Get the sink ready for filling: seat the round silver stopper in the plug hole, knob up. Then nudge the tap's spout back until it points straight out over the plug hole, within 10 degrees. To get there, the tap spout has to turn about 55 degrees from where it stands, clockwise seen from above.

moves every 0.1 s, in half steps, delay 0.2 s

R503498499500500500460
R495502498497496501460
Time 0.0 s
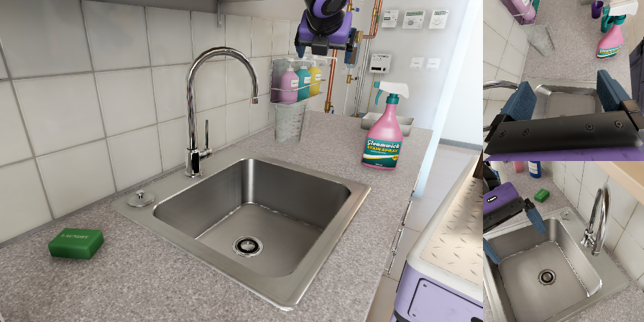C524 R550509429529556578592507461094e609423344

R481506494492486503463
R469510491487478505500
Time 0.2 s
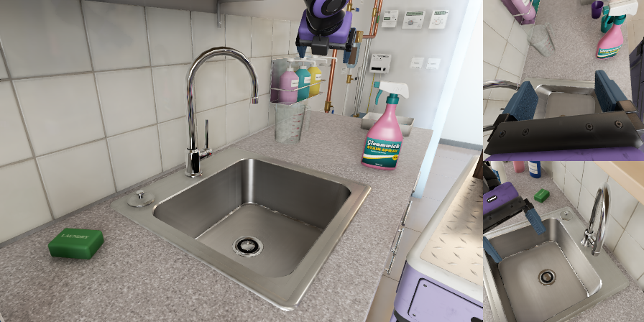C524 R550509429529556578592507461078e609423344

R462512487483474503500
R454516486483470503500
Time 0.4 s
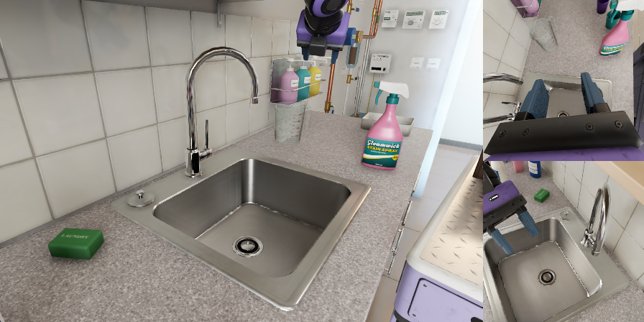C524 R548510428525558578594507465052e609423344

R452518485483468503500
R454518486484468502500
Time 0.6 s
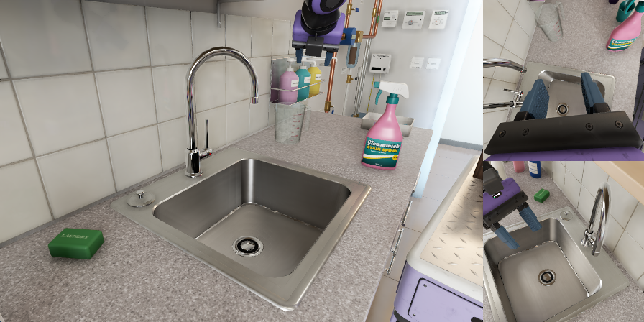C524 R544511427517563576596506474052e609423344

R452518485487468501500
R453520483487468501500
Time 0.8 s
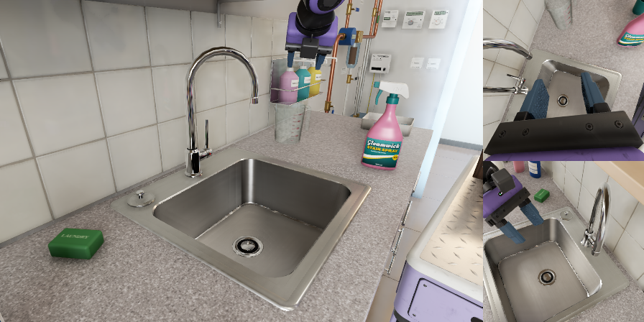C524 R536514425505569572599505488052e609423344

R451520482487468499500
R453520483488468497500
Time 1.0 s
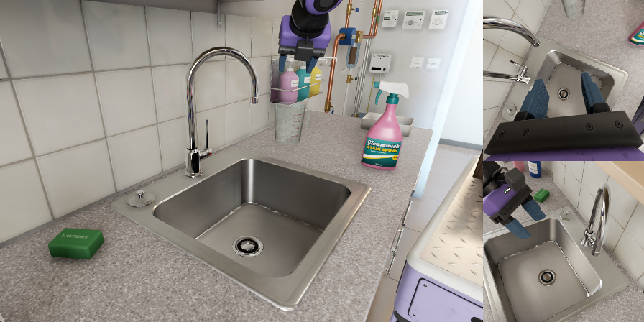C524 R532516424498572570600505497052e608424345

R451524482490466498500
R452526485490466498500
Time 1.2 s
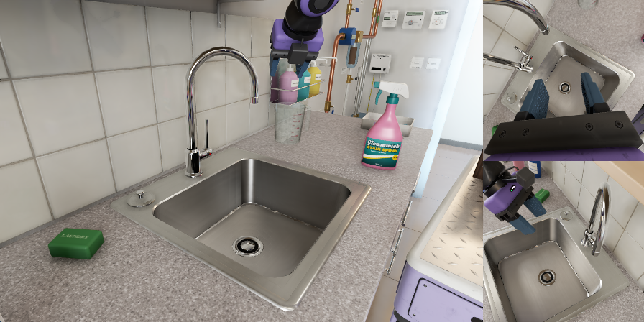C524 R525519421489576564599504512052e607424346

R451526482492466499500
R451528482495466498500
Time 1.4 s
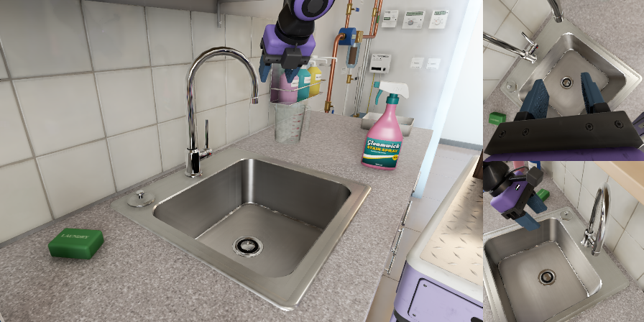C524 R519522419482578559597503525052e605425348

R449530482495464498500
R450532484495466498500
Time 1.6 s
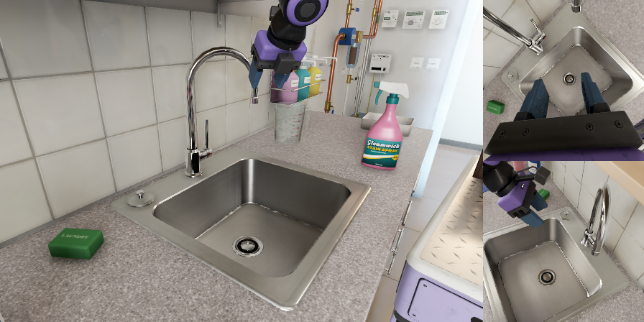C524 R514525418475580554593503537052e602426350

R449532486496466498500
R448534483500466500500
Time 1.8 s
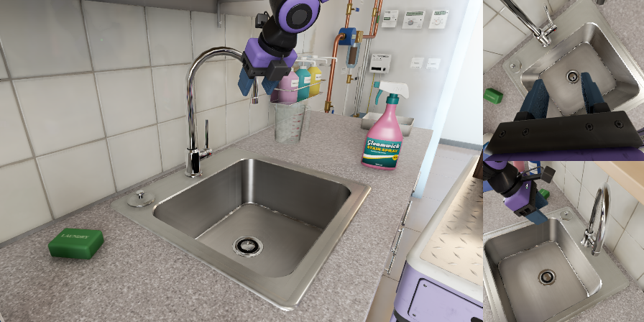C524 R508529416470582549587503549052e599427353

R446538483500466500500
R444538484502464501500
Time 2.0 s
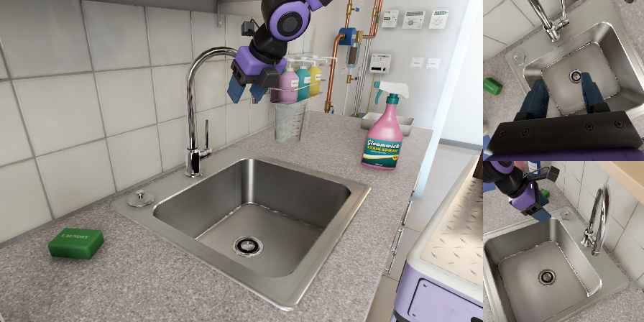C524 R501533414464583544580503560052e596429357

R443542485503464503500
R444544484503466503500
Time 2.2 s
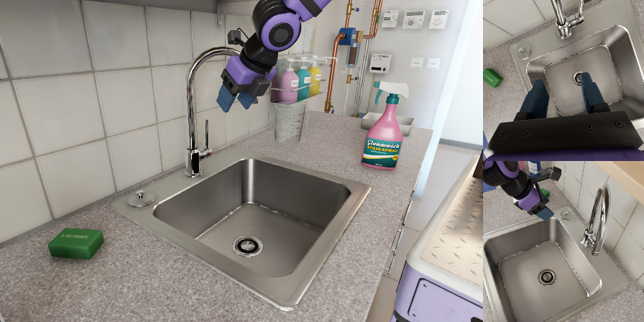C524 R495537412459583539571502570052e592431360

R441548485505466504500
R436554487506466507500
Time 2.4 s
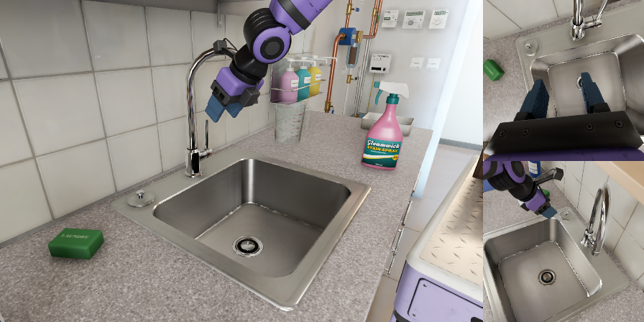C524 R488543411453582534561502579052e588435365

R431556487504468511500
R432560490505470513500
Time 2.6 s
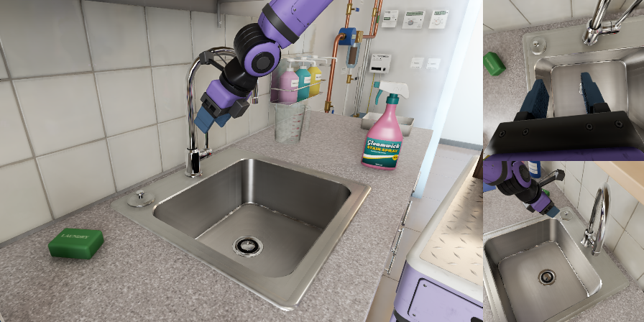C524 R481549409448580529550501587052e582438368

R430562491507472514500
R425564491506474516500e401560462
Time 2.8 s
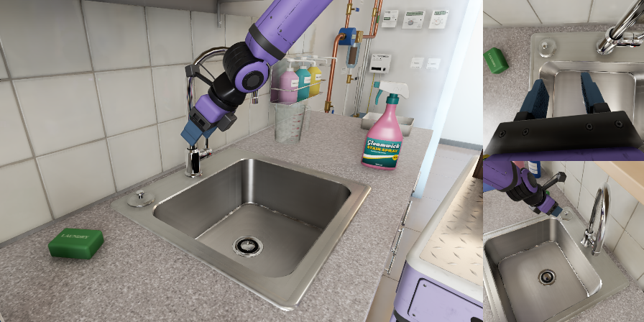C524 R473555408442578523539502592052e575443371

R426562498505480518500e408568474
R429560501505484518500
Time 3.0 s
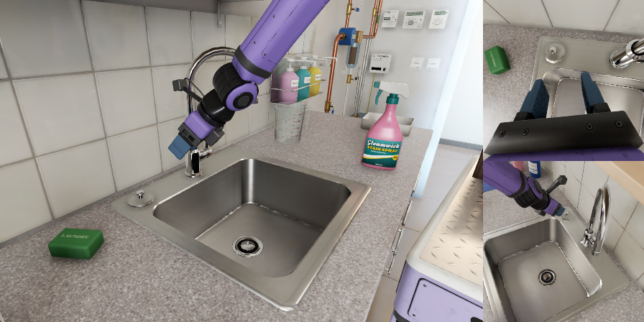C524 R467561407437575520531501595052e564449367

R436552502505490518500
R450540504504494515500
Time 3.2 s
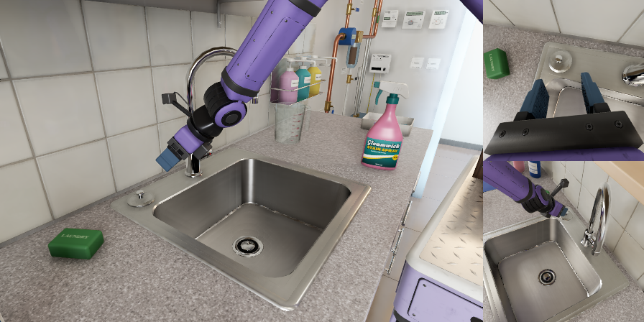C524 R456570407430570515521501598052e554456364

R465528504502498510500
R482514505502500505500
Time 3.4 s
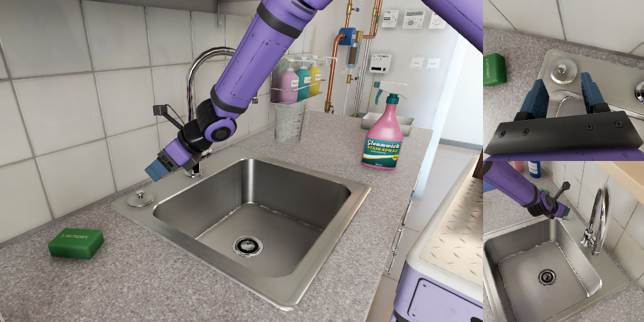C524 R449576407425565513518500598052e546464363

hold
hold
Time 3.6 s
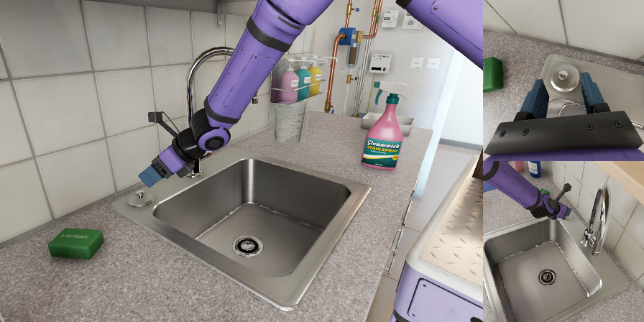C524 R446579407423563513517500599052e542469362

hold
hold
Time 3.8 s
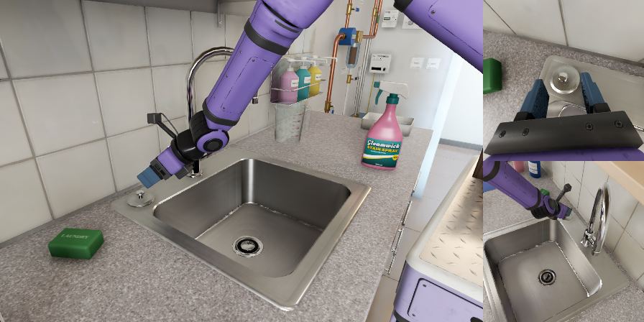C524 R446579407423562513517500599052e541470361

hold
R504494500
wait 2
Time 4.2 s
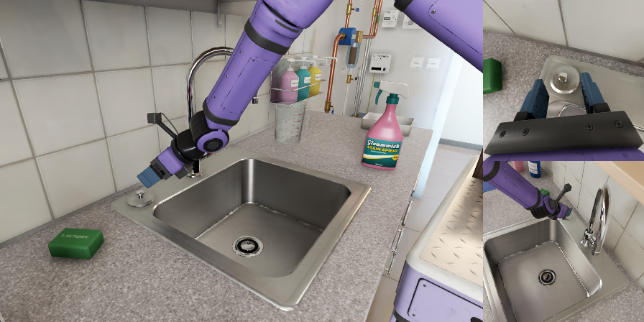C524 R446579407423562513517500599052e541470361

hold
R496502500
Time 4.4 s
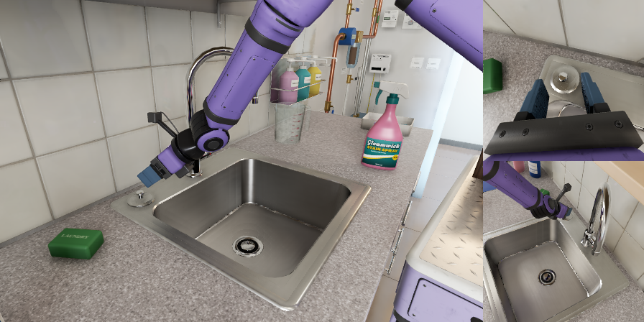C524 R446579407423562514517500599052e541470361

R487510501499500502500
R475520502
R466528502
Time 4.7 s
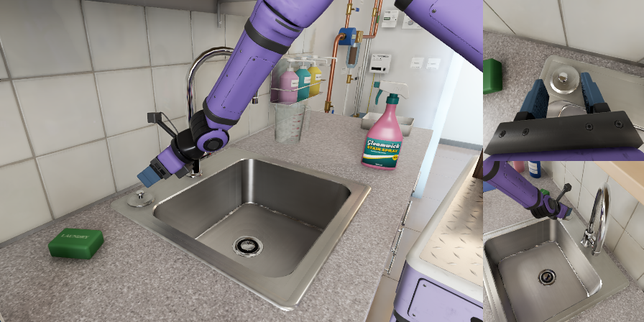C524 R445579407423562513517500599052e541470361

R471532502
R478530501
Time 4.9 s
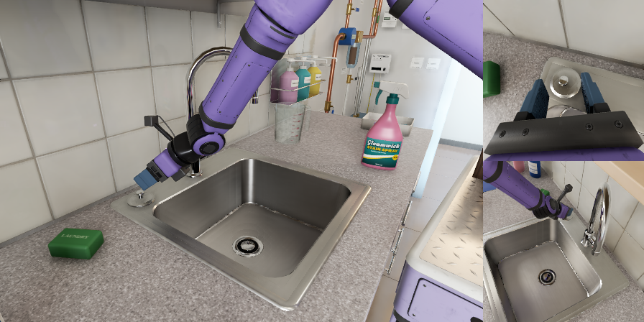C524 R442581408423562513517500599052e539473362

R487522501
R494516499
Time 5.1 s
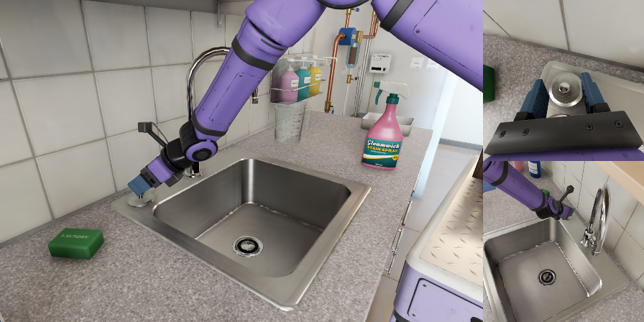C524 R438586408423562513517500599052e536478362

R499506502
R502500501
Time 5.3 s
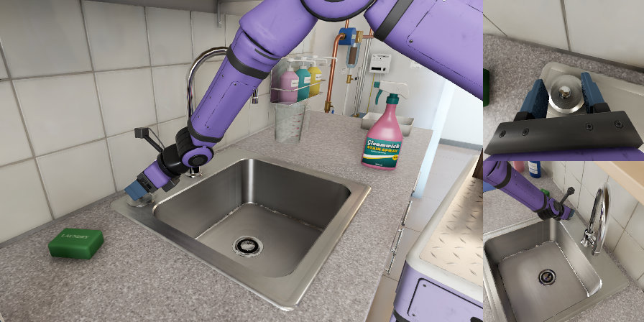C524 R437588408423562513517500599052e534481362

Re502500510
hold
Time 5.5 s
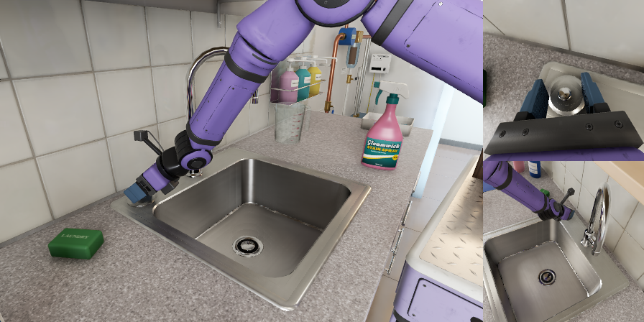C524 R436590408423562513517500599052e533482362

hold
hold
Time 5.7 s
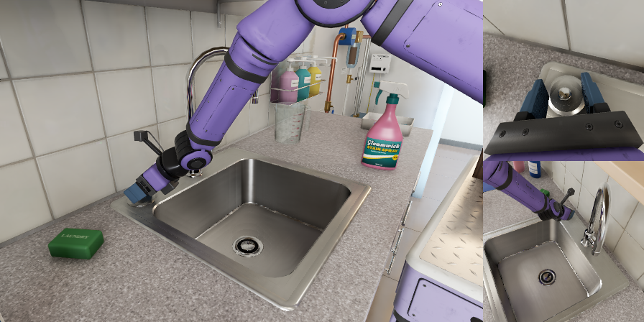C524 R436590408423562513517500599052e533482363

hold
R502496501500498500460
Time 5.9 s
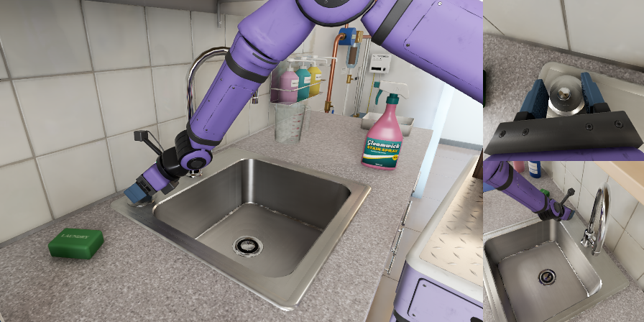C524 R436590408423562513517500599052e534482363

R502496501500498500460
R504496500500500500460
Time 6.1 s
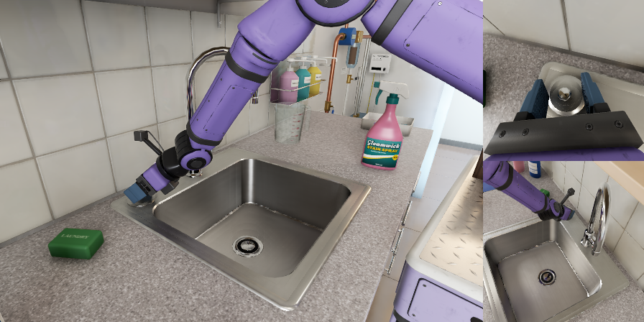C524 R436590408423562513517500599052e534482363

R503498499500500500473
hold
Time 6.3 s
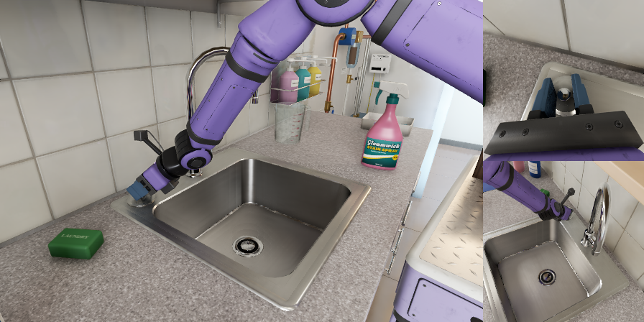C524 R436590408423562513516500599020e534482364

hold
R506490501500502500500
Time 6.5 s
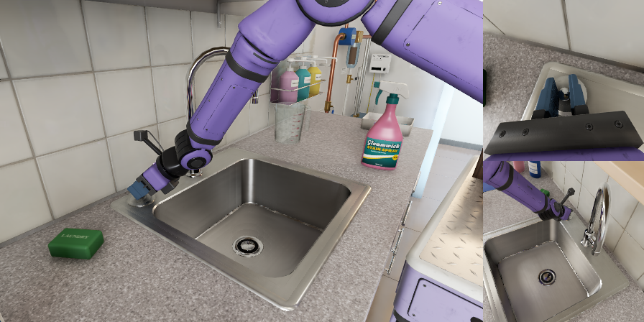C524 R436590408423562513516500599019e534482364

R509480500
R522466499500504500500
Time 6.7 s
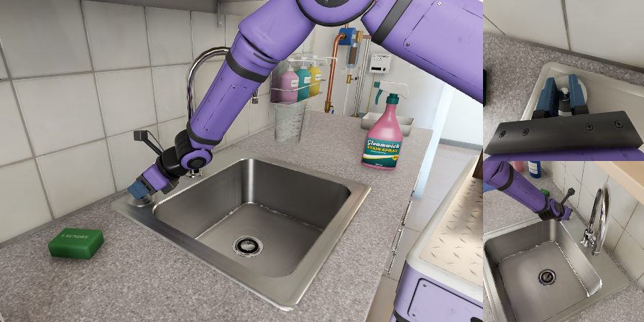C524 R436590408423562513516500599019e534482364

R543460502500506500500
R564462504502508501500
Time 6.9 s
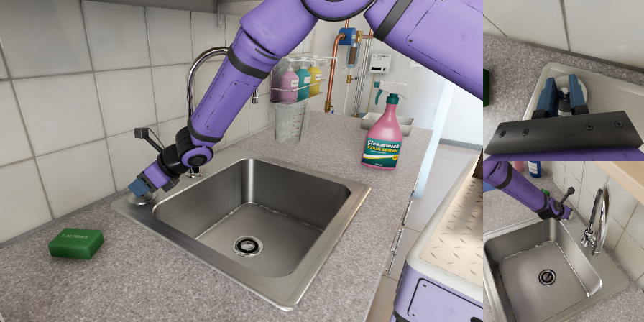C524 R437587408423562513517500598019e535481363

R584474509500508500500
R596490510500506500500
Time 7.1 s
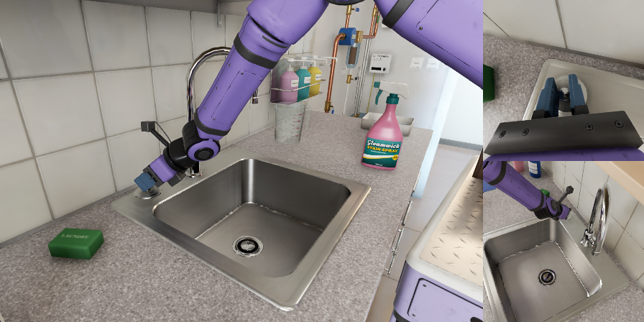C524 R442583408423562516520500598019e537476361

R600504512500506500500e520472494
R602518513500506500500e514482502
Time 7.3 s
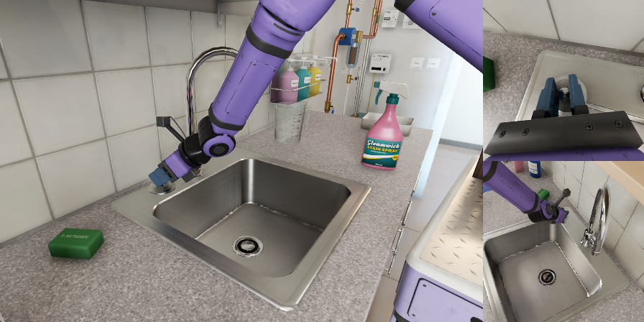C524 R450581409424562518523500597019e539470358

R598526515500504500500
R595534514
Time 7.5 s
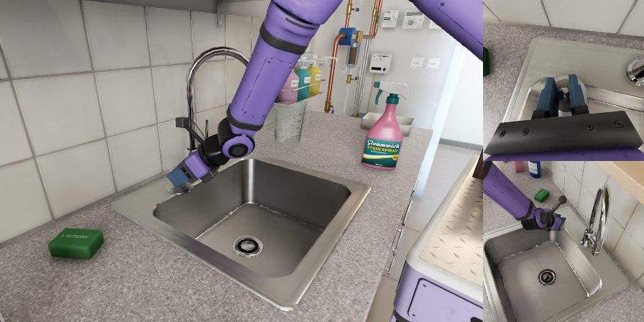C524 R460582410424562519525500597019e542467357

R593542513500502500500
R589550511500504500500
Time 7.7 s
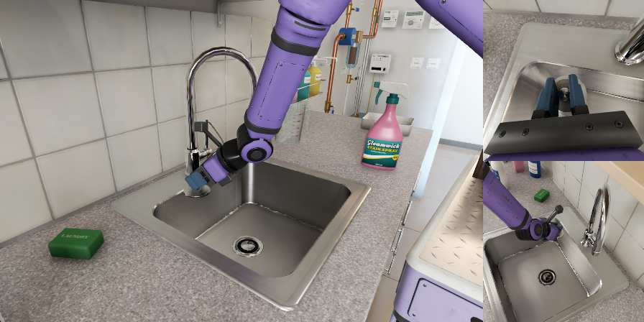C524 R473586412424562521526500596019e543466358

R583558511e485532528
R575564509
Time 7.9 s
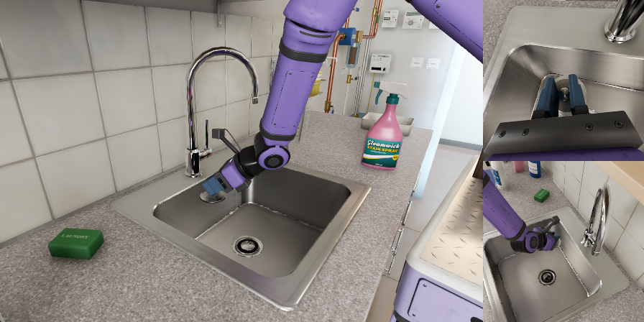C524 R483591413424562521527500596019e542467359

R569572511
R559578509e461574520
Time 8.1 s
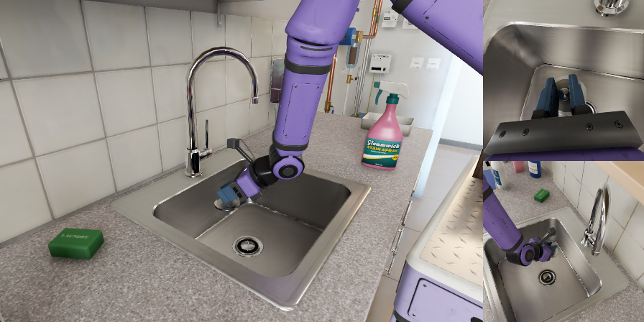C524 R492598414425562522528500596019e541471362

R551586508e451590507
R536582503
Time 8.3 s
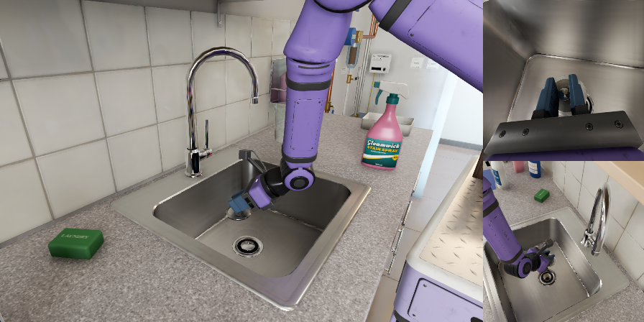C524 R499606415425562522528500596019e538477365

R523574502
R515560500e467572490
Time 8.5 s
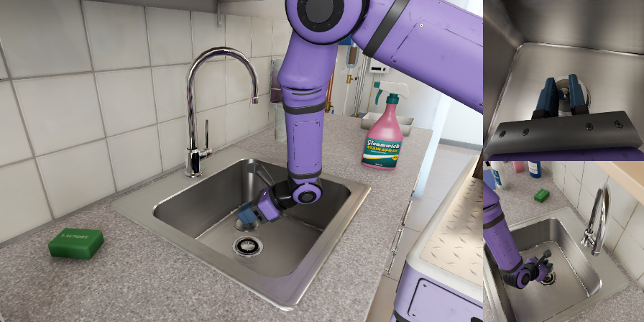C524 R503614416425562522528500596019e532487366

R507540499e470556478
R503522499e484532486
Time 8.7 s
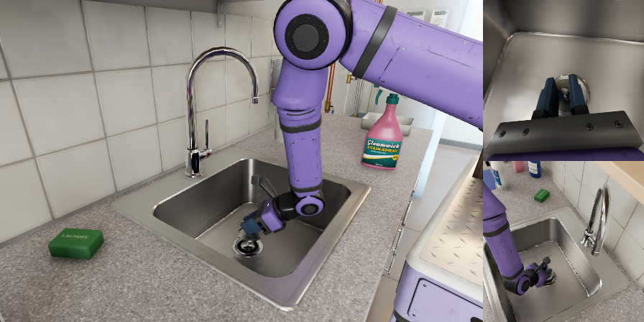C524 R506624416425562522528500596019e529496368

hold
R502498501
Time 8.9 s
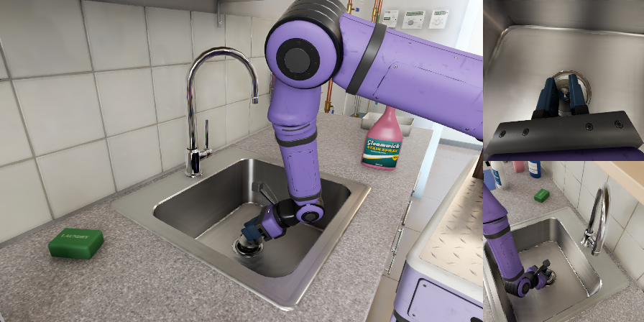C524 R506628416425562522528500596019e526502366

hold
hold
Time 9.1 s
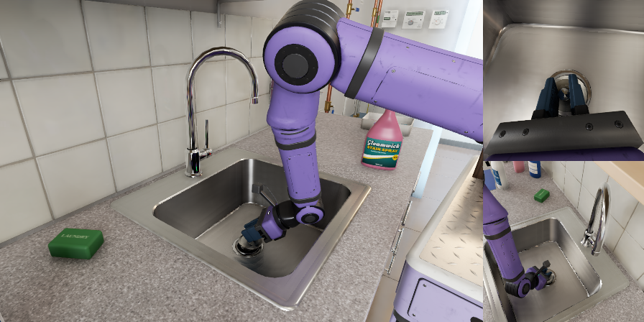C524 R506629416425562522528500596019e525504365

R499504502
R495510502
R495512502
R497512501
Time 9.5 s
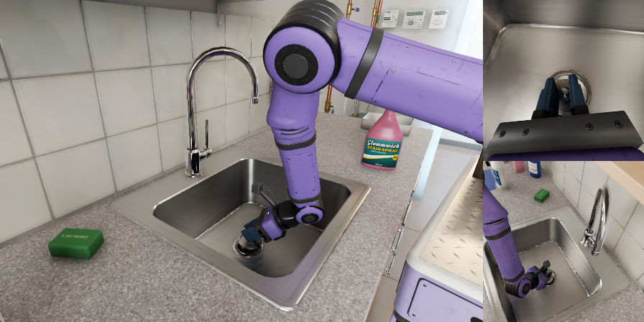C524 R506629416425562522528500596019e525504365

R499512502
R500510500
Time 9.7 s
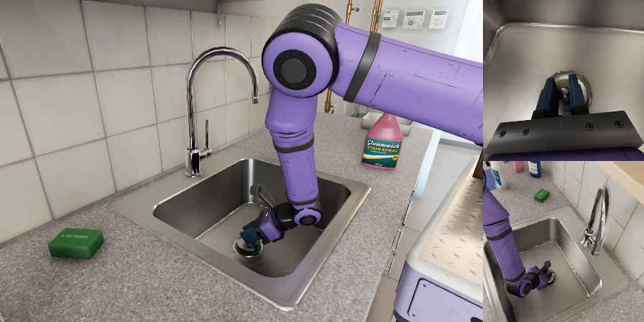C524 R505630417425562522528500596019e524506365

R503510499
R503512499
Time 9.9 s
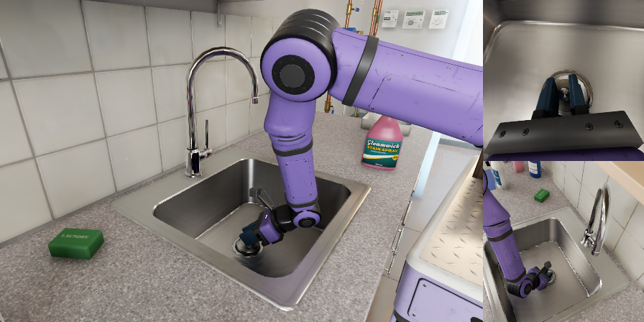C524 R504632417425562522528500596019e524508366

hold
hold
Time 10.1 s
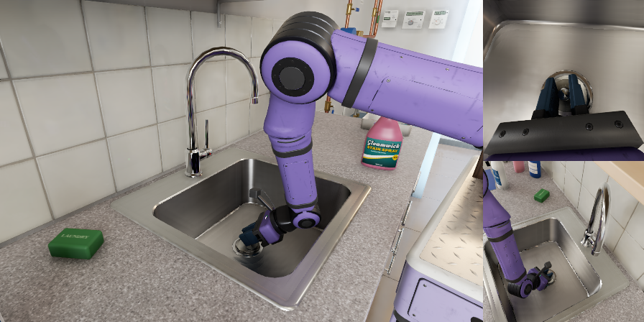C524 R504633417424562522528500596019e524508366

R503512499499498497540
R503510499499498497540
